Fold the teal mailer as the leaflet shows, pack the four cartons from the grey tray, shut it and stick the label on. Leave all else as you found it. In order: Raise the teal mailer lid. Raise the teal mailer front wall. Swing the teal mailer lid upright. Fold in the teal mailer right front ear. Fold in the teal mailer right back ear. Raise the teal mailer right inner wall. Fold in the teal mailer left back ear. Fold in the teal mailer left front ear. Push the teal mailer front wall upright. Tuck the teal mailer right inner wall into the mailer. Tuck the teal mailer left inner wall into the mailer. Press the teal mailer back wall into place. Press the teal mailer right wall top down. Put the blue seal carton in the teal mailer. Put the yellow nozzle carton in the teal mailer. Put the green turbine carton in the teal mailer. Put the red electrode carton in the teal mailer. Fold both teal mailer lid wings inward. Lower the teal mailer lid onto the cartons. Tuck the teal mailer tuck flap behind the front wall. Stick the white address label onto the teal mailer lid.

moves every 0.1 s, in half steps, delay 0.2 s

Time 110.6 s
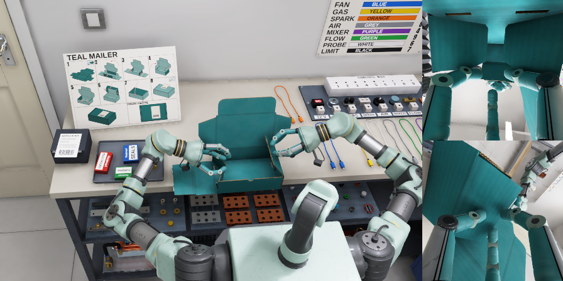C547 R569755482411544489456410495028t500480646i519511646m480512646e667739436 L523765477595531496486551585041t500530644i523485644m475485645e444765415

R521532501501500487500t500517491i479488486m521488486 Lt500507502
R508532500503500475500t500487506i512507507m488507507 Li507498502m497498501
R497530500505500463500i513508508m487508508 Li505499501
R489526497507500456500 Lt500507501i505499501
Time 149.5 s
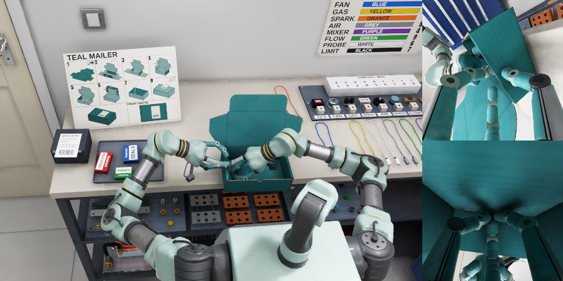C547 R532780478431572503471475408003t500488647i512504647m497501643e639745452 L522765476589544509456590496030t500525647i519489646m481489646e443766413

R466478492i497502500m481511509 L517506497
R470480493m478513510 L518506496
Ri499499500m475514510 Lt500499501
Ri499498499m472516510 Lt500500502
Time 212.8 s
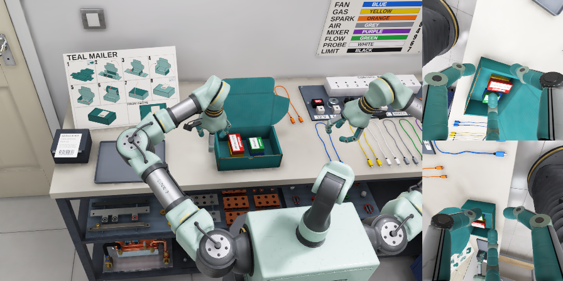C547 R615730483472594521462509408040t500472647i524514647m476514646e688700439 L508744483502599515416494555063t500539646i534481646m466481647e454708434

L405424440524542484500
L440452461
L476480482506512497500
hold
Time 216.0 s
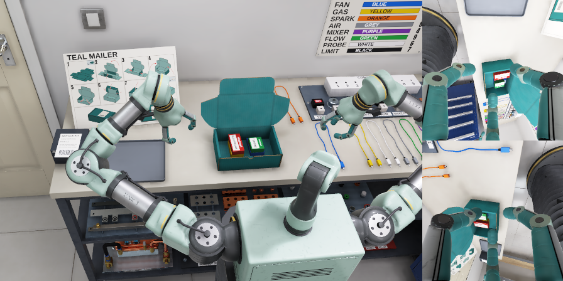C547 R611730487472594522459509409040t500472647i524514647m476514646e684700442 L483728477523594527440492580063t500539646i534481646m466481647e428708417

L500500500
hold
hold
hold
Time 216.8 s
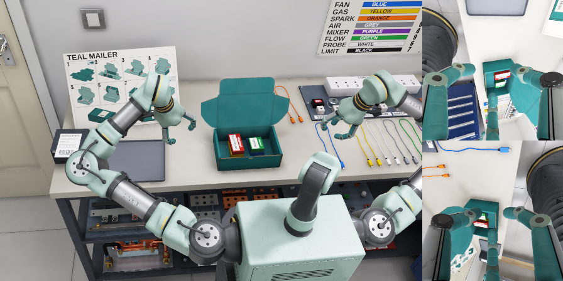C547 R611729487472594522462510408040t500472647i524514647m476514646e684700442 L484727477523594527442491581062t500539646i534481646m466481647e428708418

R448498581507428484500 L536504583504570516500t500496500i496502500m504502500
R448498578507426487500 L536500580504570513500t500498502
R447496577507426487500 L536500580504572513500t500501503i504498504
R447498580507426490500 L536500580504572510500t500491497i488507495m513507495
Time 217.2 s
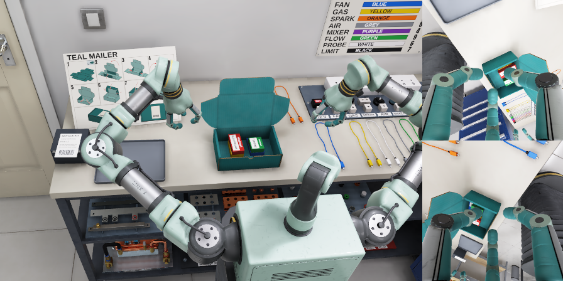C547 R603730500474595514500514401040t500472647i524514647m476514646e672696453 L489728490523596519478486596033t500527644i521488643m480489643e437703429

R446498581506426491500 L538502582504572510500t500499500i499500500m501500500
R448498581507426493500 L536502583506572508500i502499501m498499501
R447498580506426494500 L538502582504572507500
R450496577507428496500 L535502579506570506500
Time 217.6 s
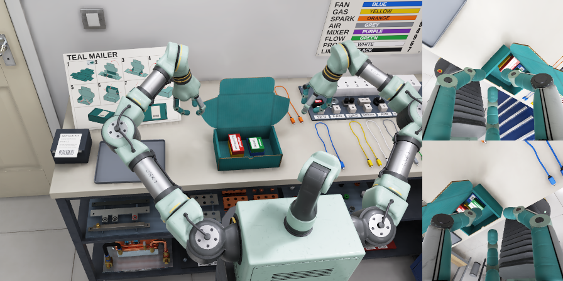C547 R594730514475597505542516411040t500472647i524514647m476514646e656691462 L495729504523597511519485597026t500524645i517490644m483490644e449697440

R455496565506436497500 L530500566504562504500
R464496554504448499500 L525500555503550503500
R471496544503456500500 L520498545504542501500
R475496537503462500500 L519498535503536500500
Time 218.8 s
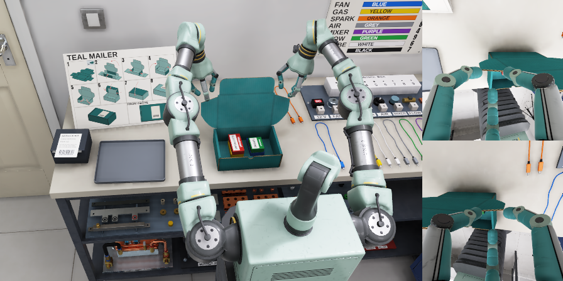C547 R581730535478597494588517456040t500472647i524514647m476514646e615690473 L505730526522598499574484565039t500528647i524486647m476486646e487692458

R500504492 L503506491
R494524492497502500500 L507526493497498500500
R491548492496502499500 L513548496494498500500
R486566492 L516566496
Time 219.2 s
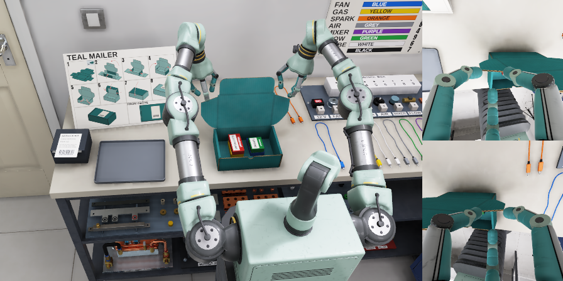C547 R581730535478597494588517456040t500472647i524514647m476514646e615690473 L505730526522598499574484565039t500528647i524486647m476486646e487692458

R487566490 L516566496
R490546490 L510546493
hold
hold
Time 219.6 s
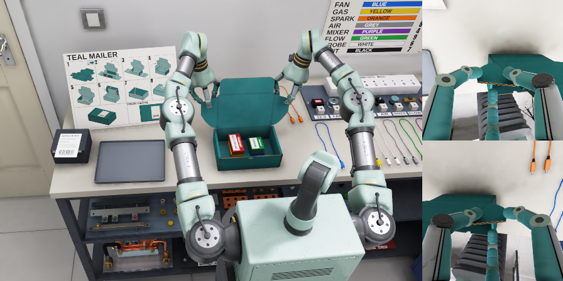C547 R579740534479597492588515455040t500472647i524514647m476514646e618694474 L507740526522598497573486566039t500528647i524486647m476486646e484697459

hold
hold
R501500496
hold
L501498493
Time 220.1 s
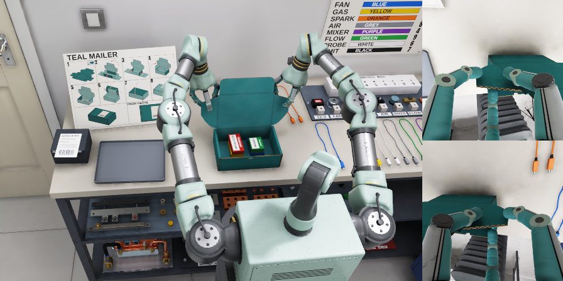C547 R578742534479597493588516455040t500472647i524514647m476514646e620696475 L507742526522598497573486566039t500528647i524486647m476486646e482699459

L503500491
hold
L503500491
hold
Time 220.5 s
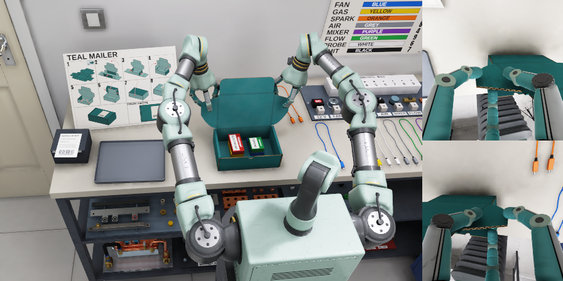C547 R578742534479597493588516455040t500472647i524514647m476514646e620696475 L507742525522598497573486566039t500528647i524486647m476486646e481699459

hold
L500498494
hold
R500498494499508499500t500505500i495497500m504498500 L500498494499492501500t500495500i495502500m504502500
R499498496496522496500 L501498496494478503500
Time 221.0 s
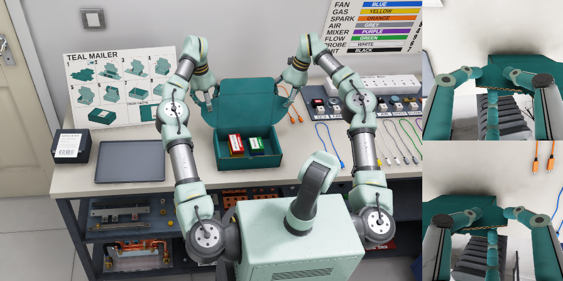C547 R578742534479597493588516455040t500472647i524514647m476514646e620696475 L508742525522598497573486566039t500528647i524486647m476486646e481699458

R497498497494534494500t500505500m504498500 L503498497493466504500t500495500i495503500m504502500
R496496499493540493500t500501500m501499500 L504496499490458504500t500496499i495503498m505503498
R494496497493542493500t500509497i489494495m510494496 L504496499492456506500t500487495i483510492m517510492
R496496496493544493500t500501500i499499500m502499500 L506496497490456507500t500496499i494503498m505503498
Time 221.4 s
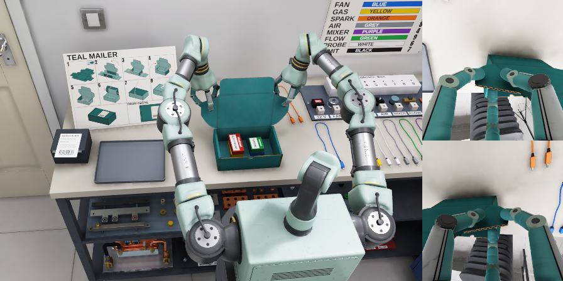C547 R578742534480598493582512444030t500477647i520511647m480512646e619696475 L508742525521598497565489576030t500523647i519489647m480488646e482699459

R496498496493544493500t500506498i492495497m508496497 L506498497490456507500t500490496i487507494m512507494
R497498497493544493500t500497501i504503502m497502502 L506498497492456506500t500507503i509494504m492496504
R497498494490544493500 L506498494490456504500i510493504m491495504
R500498489487544493500i505504502m495502502 L503498489487456504500t500508503i512490505m489495505
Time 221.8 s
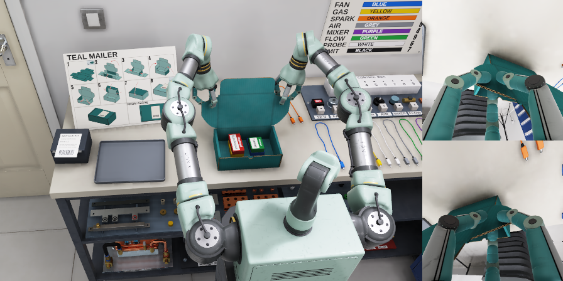C547 R577742535482598493566506425018t500482645i514508645m485509645e616695475 L508742526518598496544496590009t500513643i510496643m489493643e485698459

R501498484484544493500i504503501 L501498484483456503500i508493503m495498502
R503498480484544493500 L501496482483456503500i505495502m500501500
R503498480484544493500i502502501 L503496480484456502500i502497501m502501499
R504498479484546493500 L503498480483458503500i500498500m503502499
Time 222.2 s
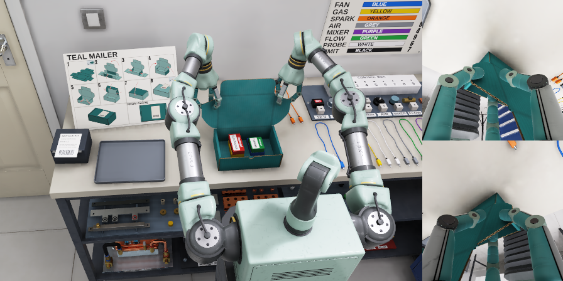C547 R577742534484598490545498411027t500479646i519510646m481512647e612696475 L509742525517598493519504598032t500521646i522488648m479488648e488698460

R501498479483546494500m500497500 L501498479482456502500i498499499
R501498479482546496500i499502500 L504498479483456500500i497499499m503504498
R501498479482544499500m500496500 L504498479483456497500i495499499
R500498477483544500500i498503500 L505498477484456496500i494498499m503505498
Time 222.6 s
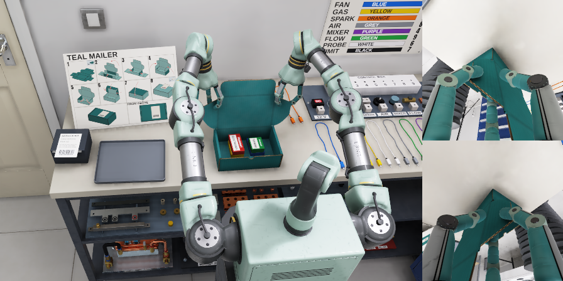C547 R577741532484598484520487403029t500479646i521509647m481513647e610696475 L509742523519597488494514599032t500521646i524488648m480486648e491698461

R498500476484544502500i497504500m501495499 L505498477484456493500i493498499
R500500475483544503500 L507498476484456493500i493498499m503505498
R500500477483544503500i496504500m501496499 L508500477483456492500i493498498
R498500476483546503500m501496499 L507500479486456492500i493498498
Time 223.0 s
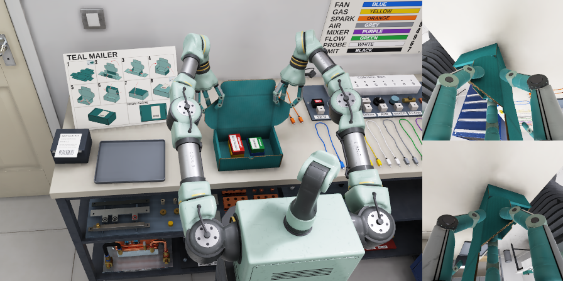C547 R577741529480596479495478403028t500479646i521510647m481512647e610697475 L510742521525596484470523593030t500521646i522489647m481488647e489699461

R497500477484546504500 L508500480487456490500i493498499m503504499
R497502477487546510500i496504500m502497499 L508500480491456489500e439532488
R494502477489546511500 L511500480493456487500i494497499e436540485
R494502477490546513500m503497499 L511500480494456486500e438546489
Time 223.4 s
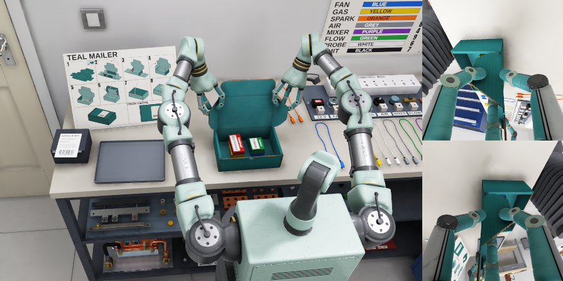C547 R576741527472593476471468410027t500479646i519510647m480510647e618697475 L511742518533593484450532580027t500521646i519490647m481490646e482701459

R493502479490546513500 L513500482494456486500i495496499
R493502479492546514500 L511500483496454484500
R491502480497546514500m504498498 L514500483501454484500i496496500m503501499
R490502479503546517500 L514500483507454484500i497496500
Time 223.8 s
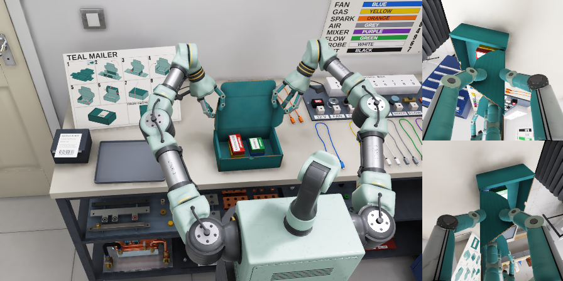C547 R575742524460590480451461422027t500479646i518511647m480510647e631701475 L513742516543590490434539565026t500521646i517490646m481491647e470707457

R488502477507546518500i499504500 L515500481511456486500
R488502477509544520500m504498498 L515500481513456484500i498496500m503501499
R490504476514538520500 L515502479518462484500i499496500
R494508469523526520500i500503500 L512508473527474487500m503501499
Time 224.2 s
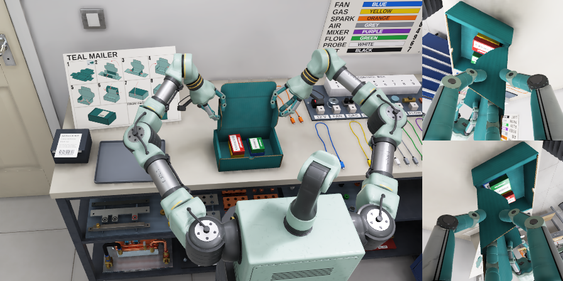C547 R573742521449586494436457436026t500479646i517511647m481510647e645707472 L516743514551586506423542548025t500521646i516489646m482490647e459717452

R498512462533514518500i500502500 L510512465535486490500i500496500
R502516458541504515500m504498498 L507516459541496495500i501497500
R504518456545500511500i501501500 L507518456545500500500i502497501m502501499
R504518456547498509500m504498499 L505520458547502501500
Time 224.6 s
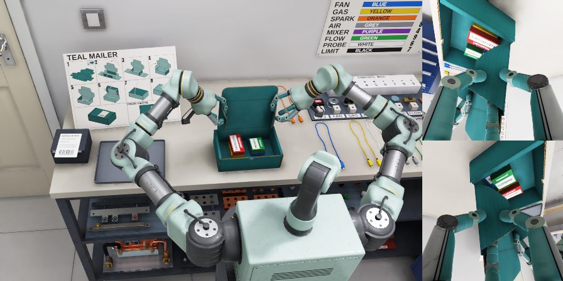C547 R572744517441579513432459439026t500479646i517512646m481510646e658715468 L518744510555579527419541543025t500521646i516489646m482490647e449728445

R505520458547498509500i501501501 L505522458548502502500i503497502
R504522459547496509500 L505522460548502502500
R504526462545496508500 L505526460547504504500i503498502
R502528463545496508500 L505528463547504504500m502501499
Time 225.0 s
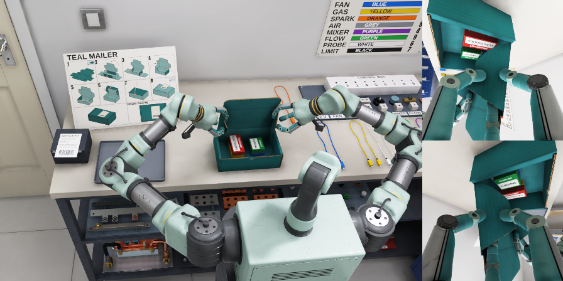C547 R573747511437570533434474430026t500479646i518511646m482510646e669721461 L518747504554570547419527553026t500521646i517488646m482489647e441738436

R503532466547496507500 L505530466547504504500
R503534469548496508500m503499499 L505532469547504504500m502501499
R501536470548496508500 L504536470547504504500
R503536472548496508500 L504538473548504505500i501498500
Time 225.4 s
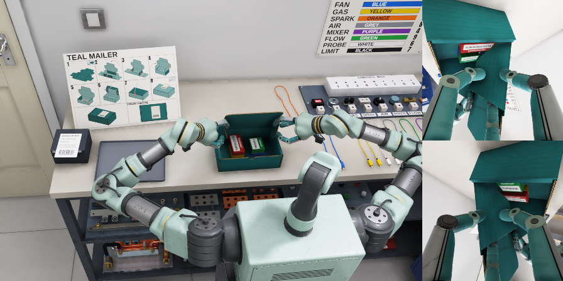C547 R573752506433556549436491423026t500479646i518511646m482510646e677729455 L519752499554556563420509560027t500521646i519489647m482489647e436747427

R501530476538496507500i501502501 L503530477541502504500m501501499
R501518484524498504500 L501518484i500499500
hold
Lm502501499
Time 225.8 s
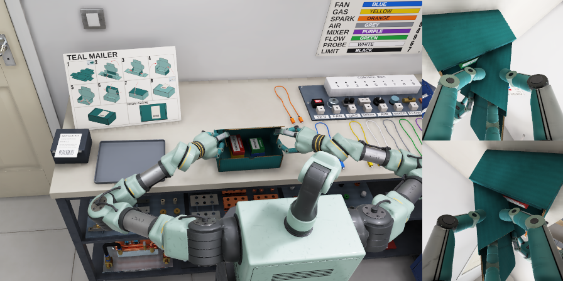C547 R573757502430540559438508422026t500479646i519510646m482510647e681740448 L520757495554540574421491561028t500521646i519489647m481489646e433758417

Rm502500499 L501498499
L501498499
Li499498500m503501499
hold
R499498499 L500498500
R496498499 L501496501
Ri500503501
Li498498500
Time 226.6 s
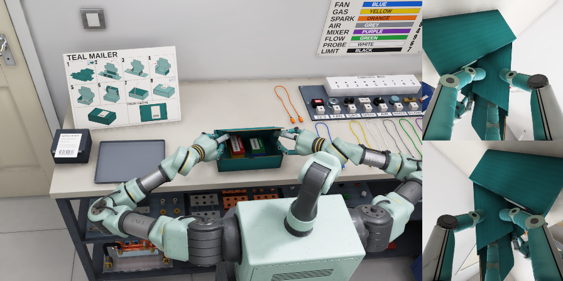C547 R573758502430538561438510422026t500479646i519510647m482511646e682742447 L520758495554538575421490561028t500521646i519489647m481489646e433760415

L500498500
Li498499500
hold
R500498497501498499500t500495501i505505501m497501500
R503498494513492487500t500493501i508507501m494503500 Li499500500m503501499
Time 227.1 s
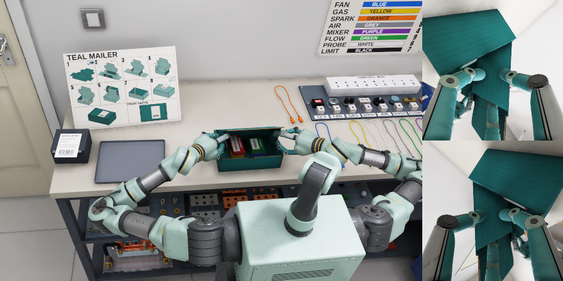C547 R573758502430538561438510422026t500479646i518511647m482511646e681743447 L520758495554538575421490561027t500521646i519488647m481489646e434760415

R506498491524482476500t500494500i508507500m493503499
R507496490534476466500i507505500m495503500 Li499500501m504501500
R510496490536472463500i504503500
R510498490538472461500i504501500m500500501 Li500498501
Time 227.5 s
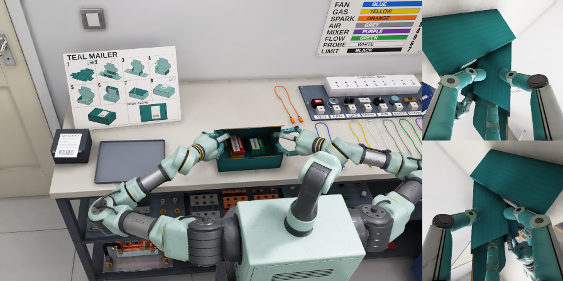C547 R574758501430539559444521420039t500473647i524516647m477513646e682741447 L520758495554538575421490561026t500521646i518490646m481489646e434760415

R513494487535472464500e514454494 Li501498501m504502499
R532470470525480474500i498497499 Lm504502498
R553448457510488484500i497497500 Li502497501
R558438473487496490500i497497500
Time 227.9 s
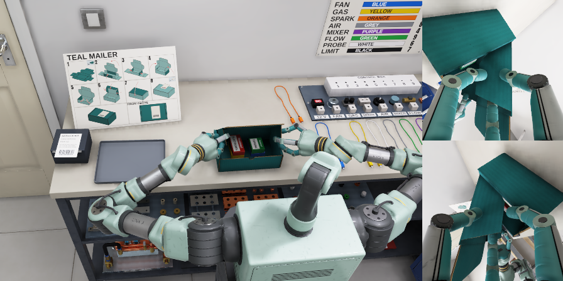C547 R575758499429542557465548420043t500472646i528517647m476514647e684735446 L520758495554538575421490561026t500521646i517491647m481489648e434760415

R550440501469502489500 Lm503503498
R529444531452506486500 Li502496501
R507448547443506484500
R493452552438506481500
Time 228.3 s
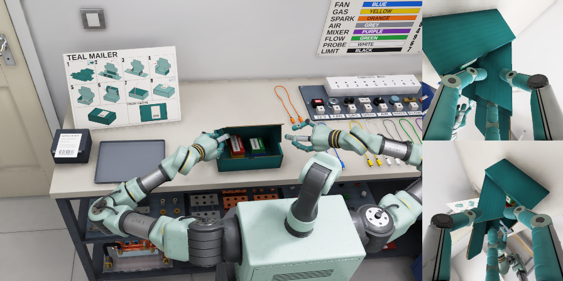C547 R585749496431551552469544416040t500472646i525514647m476514647e690724440 L520758495553538575421490561026t500521646i518491647m482489647e434760415

R486452554436508479500 Li502495501
R481454554438510475500
R472456554439512474500
R444466549447512471500
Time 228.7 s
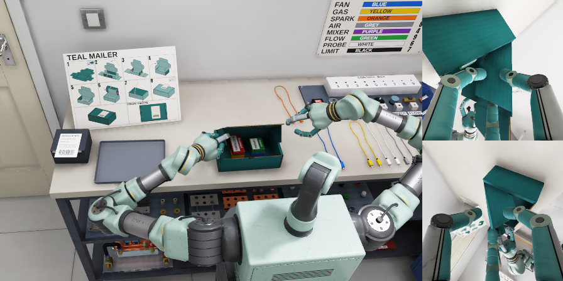C547 R584742505440573532469516406040t500472646i524514647m476514647e681713450 L520758495553538575421490561027t500521646i519490647m482489647e434760415

R411478542459510471500
R381494529473508471500 Lm503503498
R366506520484504473500
R359512513493502476500
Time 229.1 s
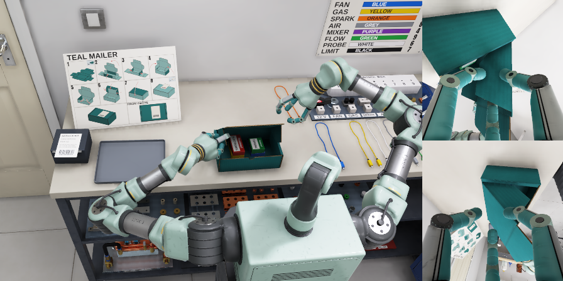C547 R575738513454588511464493407040t500472646i524514647m476514647e660700463 L520758495553538575421490561027t500521646i519490647m482489647e434760415

R357516508496502479500
R377522500497502483500
R407530487498500487500
R447536474500500492500
